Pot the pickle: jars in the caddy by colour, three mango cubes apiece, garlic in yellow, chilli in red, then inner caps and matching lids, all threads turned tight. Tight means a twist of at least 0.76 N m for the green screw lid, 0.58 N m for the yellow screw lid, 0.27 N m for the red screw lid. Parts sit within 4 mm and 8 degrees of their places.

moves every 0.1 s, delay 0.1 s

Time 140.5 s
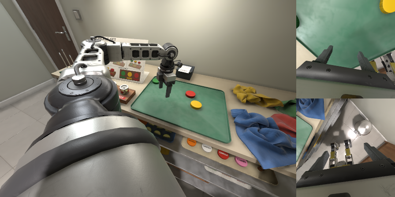C542 R594532233500600500546500411110e590490162 L527590366499600500536500407078e457531351 E563542

L560507487500482499500
L559509487500483500500
L557510487501485500500
L552510488501487499500
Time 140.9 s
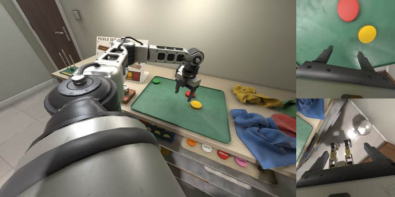C542 R594532233500600500546500411110e590490162 L553594360499600500559500419078e482532354 E563542

L538509492500490499500
L523508496500494499500
L510505498500497499500
hold
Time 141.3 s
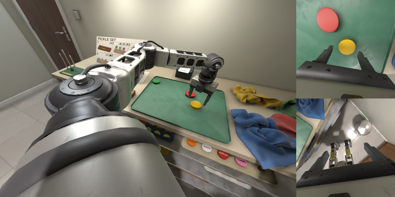C542 R594532233500600500546500411110e590490162 L570598356500600500571500429078e499534351 E563542

hold
hold
hold
L500505501
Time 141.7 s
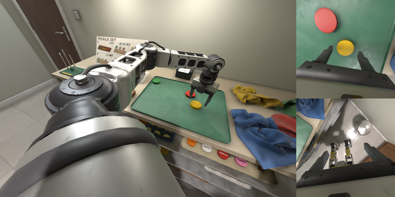C542 R594532233500600500546500411110e590490162 L571598356500600500571500430078e499535351 E563542

L499510500
L499514500
L499514500
L500513500
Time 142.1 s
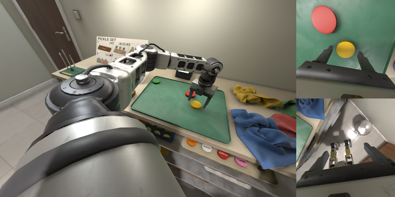C542 R594532233500600500546500411110e590490162 L571602356500600500571500430078e499536351 E563542

L500511500
L500506501
hold
hold
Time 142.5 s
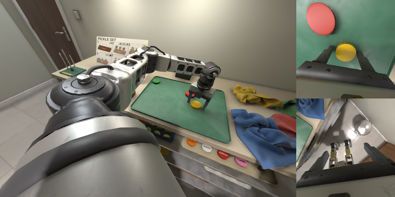C542 R594532233500600500546500411110e590490162 L571606356500600500571500430078e500538351 E563542

L500500499500500501469
hold
hold
hold
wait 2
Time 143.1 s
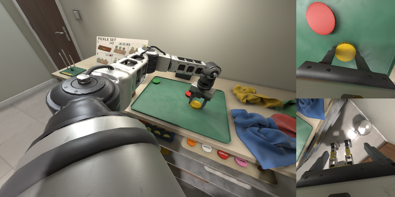C542 R594532233500600500546500411110e590490162 L571606356499600500571500430058e500538351 E563542

L500493500
L497486501500499500500
L484483505500496499500
L469484509500494500500
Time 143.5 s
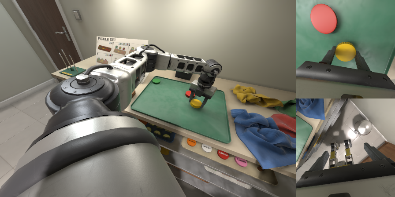C542 R594532233500600500546500411110e590490162 L569602356500600500572500431058e499537351 E563542

L454484512500491500500e455487509
L445484514500489500500
L440485515499488500500
L439486516499487501500
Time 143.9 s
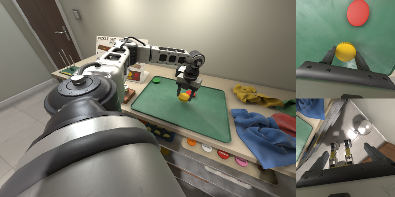C542 R594531233500600500546500411110e590490163 L549595362501600501581500441058e481532354 E563542

L438488516500486501500
L439488516500486501500
L439488516500486501500
L439489516500485501500
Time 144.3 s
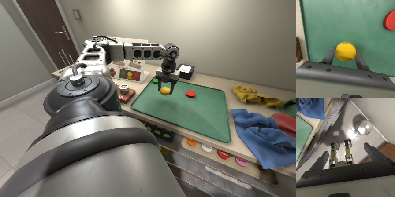C542 R594531233500600500546500411110e590490163 L523589368500600500591500459058e456530351 E563542

L438490516500485500500
L438490516500486500500
L439491516500486500500
L439492517500486501500
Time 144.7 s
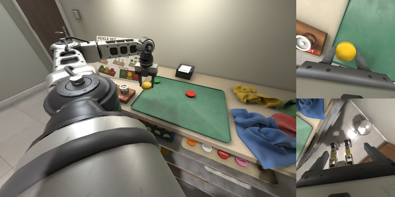C542 R594531233500600500546500411110e590490163 L497585375501600501598500480058e436530341 E563542

L438493516500486501500
L438493516500486500500e475500476
L438495516500487500500e479501478
L439497516500488501500e485502480
